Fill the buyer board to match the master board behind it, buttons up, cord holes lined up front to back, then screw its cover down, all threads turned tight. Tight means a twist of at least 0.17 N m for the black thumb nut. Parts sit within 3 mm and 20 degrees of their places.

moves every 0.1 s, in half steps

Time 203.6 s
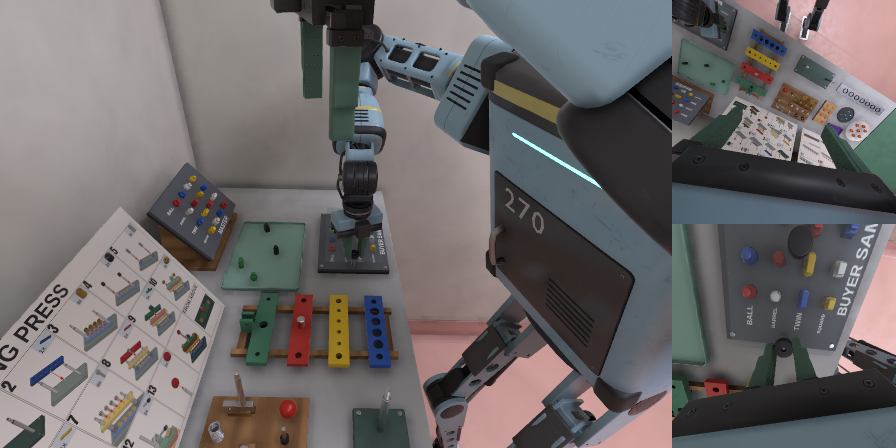C536 R513647420499600499597501525023e520543479 L498530337499600500525501403110e538510281

R502502504502616499500
R502502504502616499500e514524514
R502502504502616499500
R502502504502616499500
R503502503502612499500
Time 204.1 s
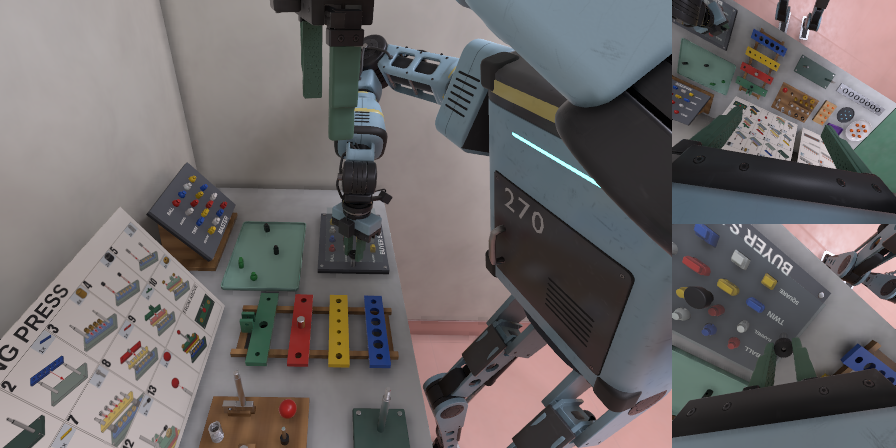C536 R513647420499600500567501425023e524548483 L498530337499600500525501403110e538510281

R503502503502610499500e513522512
R503502503502608499500e504508505
R504502500500606500500
R504502500500604500500
R504502500499604498500e499500498
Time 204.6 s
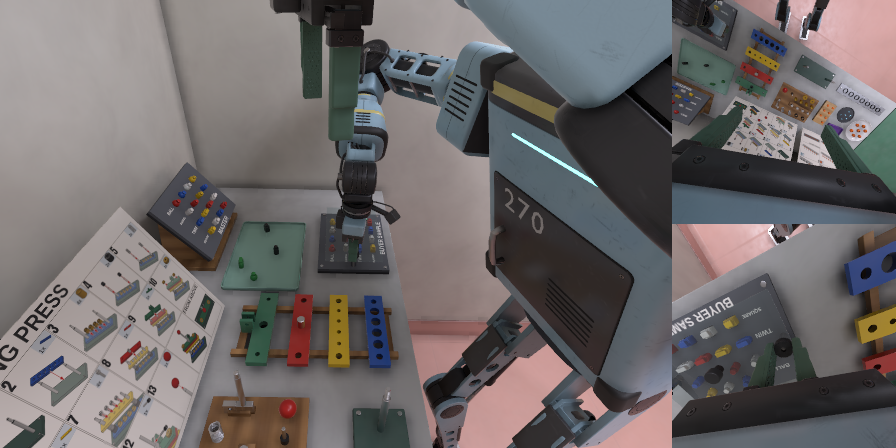C536 R513647420499600500472500404023e526551485 L498530337499600500525501403110e538510281

R504502500499606498500
R504502498499608498500
R504502498499610498500
R504502498499580498500
R503502497499534498500
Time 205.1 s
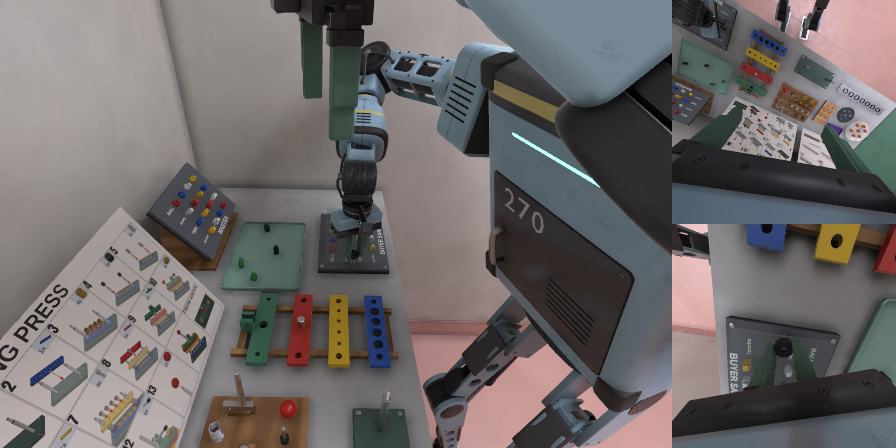C536 R513647421499600500406499466023e527552485 L498530337499600500525501403110e538510281

hold
hold
R501502497499498498510
R501502497499498498508
hold
